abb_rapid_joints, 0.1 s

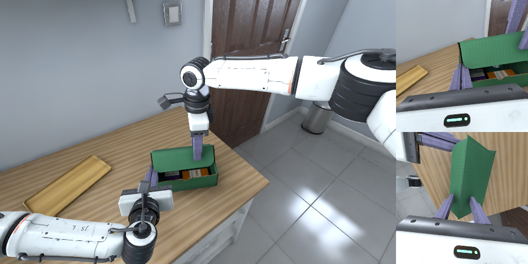R joints 97 12 -105 69 102 -80 -35, 541 -50 938, 1 1 -100, 100 1 1, 52. L joints 61 29 -109 115 -17 -90 108, 521 98 879, 94 2 -35, 2 -100 -1, 2. Torso joints 384. Base. Camera 152 -10 1361, 75 -9 -66, -12 -99 0
T_ROB_R: MoveAbsJ [97.4,11.7,-104.9,69.1,101.6,-79.6,-35.1], vmax, fine, tool0;
T_ROB_R: g_MoveTo 51.6;
T_ROB_L: MoveAbsJ [61.2,29.2,-109.3,114.5,-17.0,-90.5,107.9], vmax, fine, tool0;
T_ROB_L: g_MoveTo 1.9;
Set_torso [383.9];
Set_base [0.0,0.0,0.0];

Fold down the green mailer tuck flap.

T_ROB_R: MoveAbsJ [97.0,11.7,-105.5,69.5,100.4,-78.2,-34.2], vmax, fine, tool0;
T_ROB_R: g_MoveTo 50.5;
T_ROB_L: MoveAbsJ [61.5,29.8,-108.9,115.5,-16.6,-89.5,108.3], vmax, fine, tool0;
T_ROB_L: g_MoveTo 0.6;
Set_base [-0.1,0.1,0.0];
